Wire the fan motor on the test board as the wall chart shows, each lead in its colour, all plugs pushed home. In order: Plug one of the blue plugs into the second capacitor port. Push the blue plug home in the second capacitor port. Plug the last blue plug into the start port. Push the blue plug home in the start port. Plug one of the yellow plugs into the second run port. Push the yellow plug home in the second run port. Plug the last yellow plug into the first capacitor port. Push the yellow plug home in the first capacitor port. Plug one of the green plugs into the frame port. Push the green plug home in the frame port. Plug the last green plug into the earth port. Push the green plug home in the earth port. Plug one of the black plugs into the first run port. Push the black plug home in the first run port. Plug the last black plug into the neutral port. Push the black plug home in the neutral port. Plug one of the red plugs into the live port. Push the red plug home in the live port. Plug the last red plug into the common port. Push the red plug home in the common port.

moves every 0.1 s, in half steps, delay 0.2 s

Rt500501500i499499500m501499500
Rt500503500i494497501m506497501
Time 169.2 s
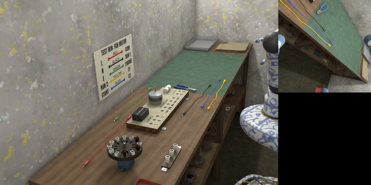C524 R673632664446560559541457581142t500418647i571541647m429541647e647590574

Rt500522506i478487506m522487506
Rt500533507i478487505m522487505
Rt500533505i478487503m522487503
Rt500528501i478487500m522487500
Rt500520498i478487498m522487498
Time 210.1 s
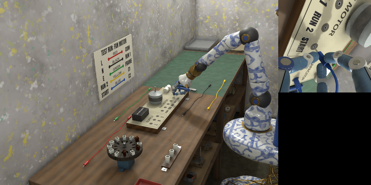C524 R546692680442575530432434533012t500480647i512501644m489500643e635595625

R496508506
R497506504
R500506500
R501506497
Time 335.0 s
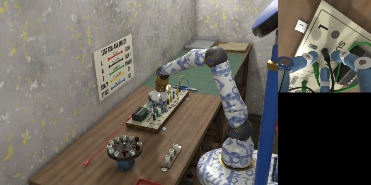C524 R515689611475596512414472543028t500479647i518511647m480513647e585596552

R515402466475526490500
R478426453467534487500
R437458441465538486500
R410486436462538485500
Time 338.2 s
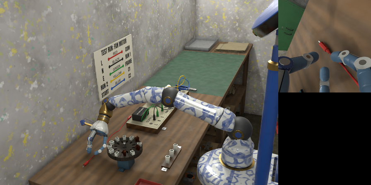C524 R432701540468562428525579556025t500480646i518511647m482510647e528649562

R488526470
R496520482
R499514489
R501512493
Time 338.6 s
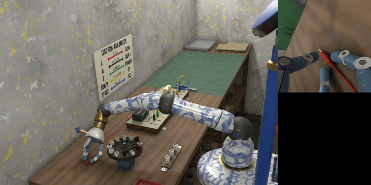C524 R429706533469562428525579556025t500480646i518509646m482510646e526653559

R499508494500498500500m499503501
R500508496i500505502
Rm498505502
Ri501506502m498506502
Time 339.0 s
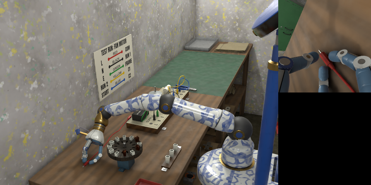C524 R429707532468562428524579557022t500480646i517507645m484507645e526653559

Ri489497501m510497501
Ri481493490m517493492
Ri482494490
Ri487499492m511499493
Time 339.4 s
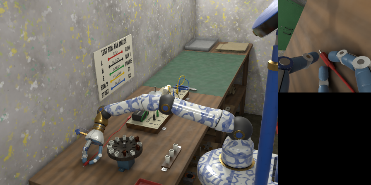C524 R429707532469562428524579557016t500480646i513504646m487505646e526653559

R500498500i488502495m511502496
Rm511502496
hold
hold
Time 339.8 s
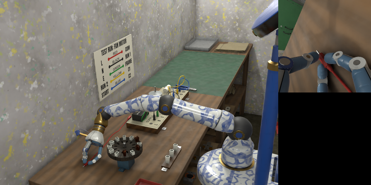C524 R429708531469562428524579557013t500480646i511503644m488503644e525654559

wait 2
Ri481494489m519494489
Ri481494488
hold
Ri482497489m519497490
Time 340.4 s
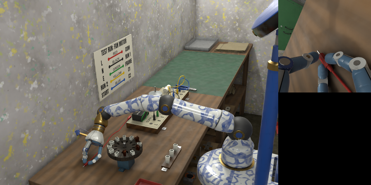C524 R429708532469562428524579557013t500480646i511502644m488502644e525654559

Ri482498490
hold
hold
hold
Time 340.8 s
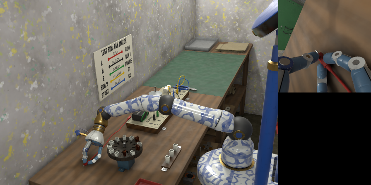C524 R429708532469562428524579557013t500480646i511500643m488501644e525654559

hold
R503478512503504505500
R507450528507506510500
R513416547514512520500
R516396561521518530500
R521382568525520535500
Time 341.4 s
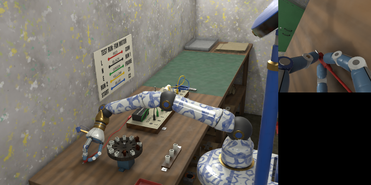C524 R429701535463562431522578558013t500480646i511500643m488501644e531641560

R521382572528522535500e583388487
R519386573528522535500e583406483
R520388575526522536500e580422487
R521390576526522536500
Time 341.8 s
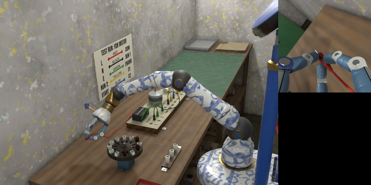C524 R433677551438560450513571569013t500480646i511500643m488501644e548617558

R522392578527522538500
R521394581527522538500
R521396585526522536500
R521398587526522536500
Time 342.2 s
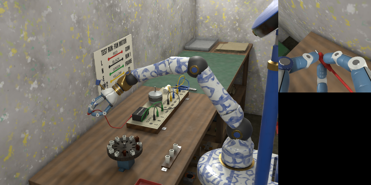C524 R437654568416548473507559581013t500480646i510500643m488501644e564605557

R522402589527522538500
R524406593523516535500
R525406594518504529500
R528400593509482518500
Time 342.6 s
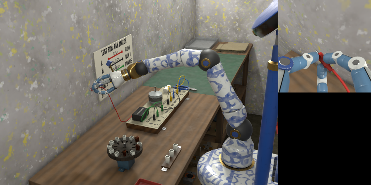C524 R442632587404527494507544590013t500480646i510500643m488501644e574600557

R537398587501464506500
R556400567497454499500
R572400535496452497500
R584410491496452497500
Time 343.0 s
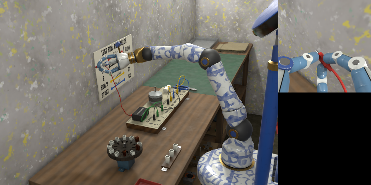C524 R449610605404518480488539591013t500480646i510500643m488501644e571606569

R588426456497452499500
R586442424497450499500
R582456406496450497500
R576468393495448498500
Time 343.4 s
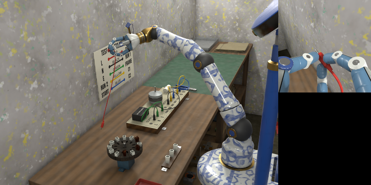C524 R466592600416518449460540582013t500480646i510500643m488501644e571611578

R573476388496448497500
R569486383504452498500
R568494382514462498500
R569508379531476496500
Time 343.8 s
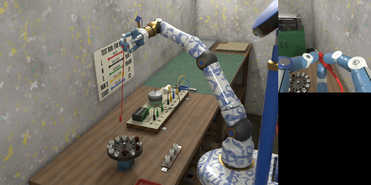C524 R482586577438518424435542563013t500480646i510500643m488501644e575606572

R565526385547490497500
R547562416554498501500
R522598457554500501500
R493618503553502499500
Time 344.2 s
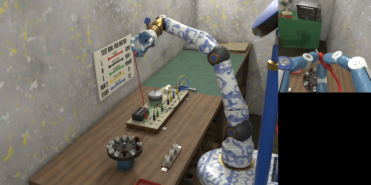C524 R496590553448538424427526563013t500480646i510500643m488501644e589595552

R476618533551502500500
R474614557549502501500
R477612568549502501500
R488608578547502502500
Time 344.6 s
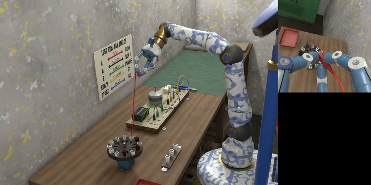C524 R494615556446562443427501569013t500480646i510500643m488501644e592594546

R502602588547504502500
R519592595549504501500
R530584596549504501500
R535584598547504502500
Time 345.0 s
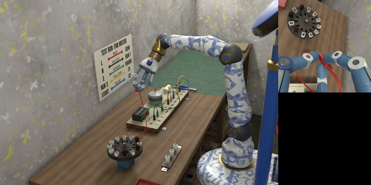C524 R493638573444576467428476566013t500480646i510500643m488501644e592593546

R537586597550504503500
R534594590552504502500
R529602579552504502500
R526616554548504504500
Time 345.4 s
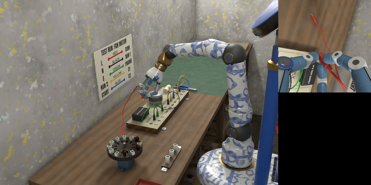C524 R500657594442582496430453554013t500480646i510500643m488501644e595593544

R526620527544504504500
R529602500532504502500
R527578487518504500500
R514554491
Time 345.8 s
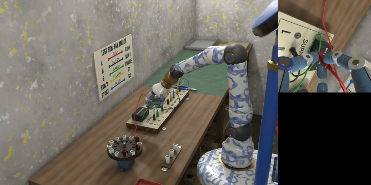C524 R506680605441577523432437537013t500480646i510500643m488501644e595593544

R500538500503502501500
R495520503
hold
R500500500
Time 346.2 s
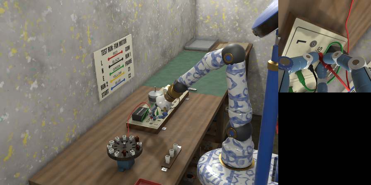C524 R508691604441576528433435534013t500480646i510500643m488501644e593593546

hold
hold
R493500490506498504500
R495506485512500506500
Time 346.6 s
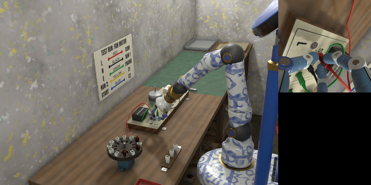C524 R508691604441576528433435534013t500480646i510500643m488501644e593593546

R502510490
R503510501
R496508506
R494508507
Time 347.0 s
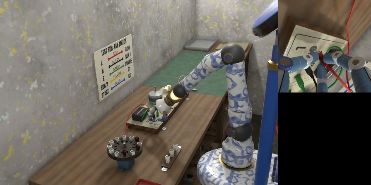C524 R508693602440573532434432531012t500480646i510500643m488501644e593593546

R498506505
R501504502
R501506497
R501506497
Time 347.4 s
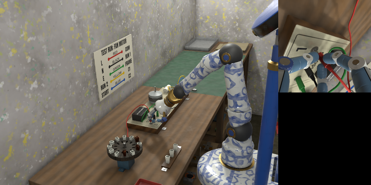C524 R507694603440573532434432531012t500480646i510500643m488501644e592594548

R501506497
hold
hold
hold
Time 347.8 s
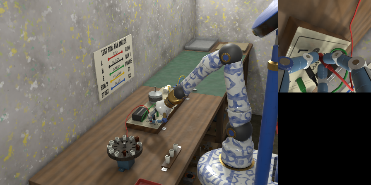C524 R508695602440573532434432531012t500480646i510499642m489502644e592594548

hold
hold
hold
hold
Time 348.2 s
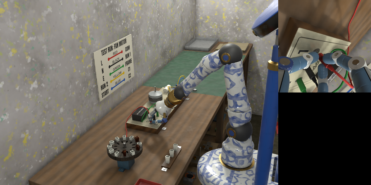C524 R508695602440573532434432531012t500480646i510499642m489502644e592594548

R501506502
R504510503
R504512503502500499500
R501512502
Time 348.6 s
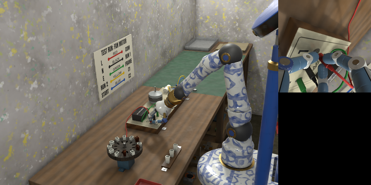C524 R508696602439573532434432531012t500480646i510500642m489502644e591594548

R501510502
hold
hold
hold
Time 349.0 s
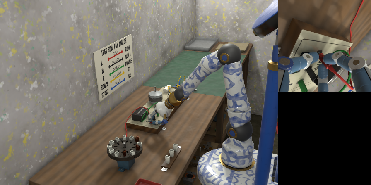C524 R508697602439573532434432531012t500480646i510501643m489503644e591594549

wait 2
Re488500493
hold
R498506501e486502489
Re486502489
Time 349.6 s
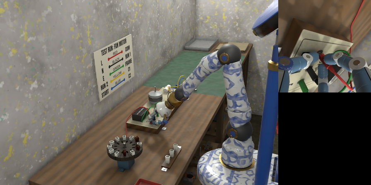C524 R508697602439573532434431531012t500480646i510502643m489502644e589594547

R498504501501500497500
Re486500489
hold
R499504498498500496500i489497495m511497495e489502490
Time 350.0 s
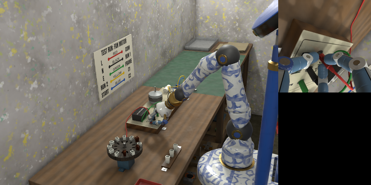C524 R508697602439573532434432531012t500480646i510502643m489502644e588594545

R499500498494500492500i498500499m502499499
R496496497492500488500t500499500i501500500m499500500
R499496503493500486500t500498500i502501500m499501500
R499498503492500484500t500497500i502502500m499502500
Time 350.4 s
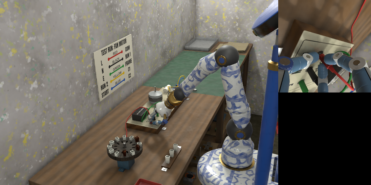C524 R508697602442576530432435532013t500480646i510502643m488502644e587594544

R499498503490502478500t500497500i502502500m499502500e479504497
R499498503487502473500t500497500i503503500m497503500
R500496504485502467500t500499500m497503500
R497494504484502466500t500501500m498502500
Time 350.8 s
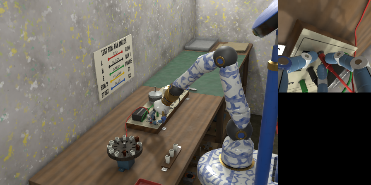C524 R507696602452584524424446536018t500476646i513503643m486503644e583595543

R494492507485502467500t500501500i504504502m496504501
R492488506485500467500i505505503m496505502
R494488505485500472500
R495494503488500479500t500499500i503503501m498503501
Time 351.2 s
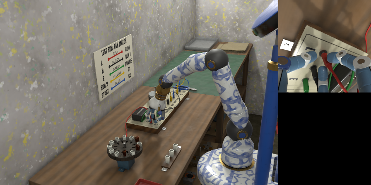C524 R507695603473595514414469542024t500477646i516506644m483507645e572599543

R498498501494500487500i502503501
Rm499502501
R500500500i501502501
Rm499501500
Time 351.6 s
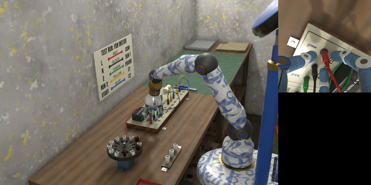C524 R507694603486599507411484543030t500476646i520511646m480511646e566601544

hold
R498502501496500497500t500504501i496498501m505497500
R493508503494500492500t500510500i491495500m510494500
R490510502496500491500t500511500i490494500m510494500
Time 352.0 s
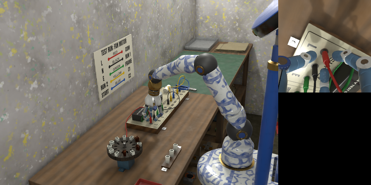C524 R507694603487599506411485543031t500476646i520512647m480511647e565602544

R494504501t500504498i493496497m506497497
Rt500514493i481489488m518490488
Rt500524486i471483477m528484478
Rt500522488i474485480m525486481
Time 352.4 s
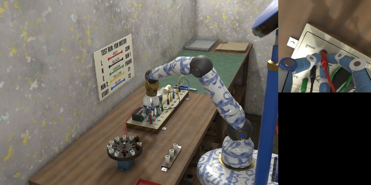C524 R506695603491599504411490544009t500486645i510506645m490505644e561604545

Rt500522488i474484480m526486481
R500500500t500523487i473484479m526485480
R500504500t500523486i472483477m527484478
R500508500
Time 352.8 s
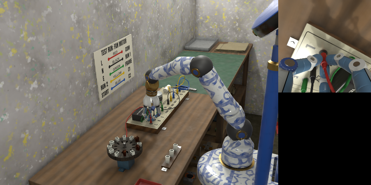C524 R506695603491599504411490544006t500488645i509506645m491505644e561604545

R500514500t500524484i470482474m529483475
R500520500t500527482i468481471m531482472
R498524501t500528481i466479468m533481469
R498526501499500498500t500528480i466478467m533480468
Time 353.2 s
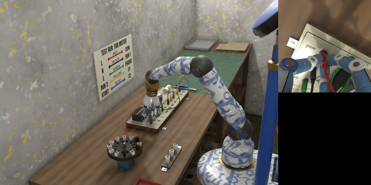C524 R506696603490599505411489544006t500488644i508507645m492506644e561604545

R500520500
R498520501
R498520501
hold
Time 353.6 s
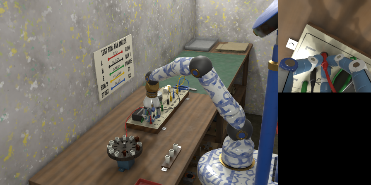C524 R506697603491599504411490544005t500489644i508507644m493506643e561604546

hold
R498512501t500525483i470479471m529481473
R498506501t500513493i483487487m515488489
R498502501t500497500i502498499m497499500
R500498500t500492502i510503502m489504503
R502490499503500505500t500492502i511504502m488505503
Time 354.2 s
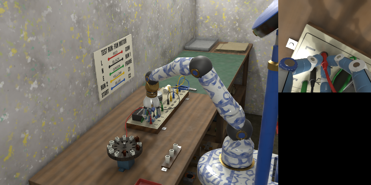C524 R506697603491600504411490544007t500487645i509507645m492506644e561604546

R505482497506500513500t500493502i510504502m489505503
R520470491510500522500t500498501i504501501m496502501
R533462485513500527500i500499500m500500501
R542442480509504518500i498499500m502499500
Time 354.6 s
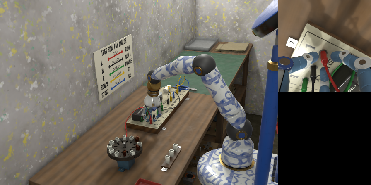C524 R507694603483598508412481543028t500479647i519511647m481511647e568600544

R536428478496508502500
R520424473482520486500
R502430468469530477500
R469456466462536471500
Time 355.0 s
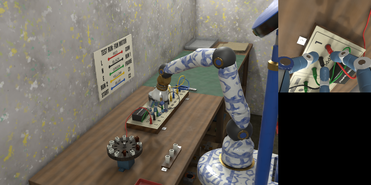C524 R514680598478597508416477550025t500479647i518510647m482510647e584595541

R435486466461538470500e367552510
R418504466461538470500e360568522
R418508468460538472500e374578538
R423512468459538473500
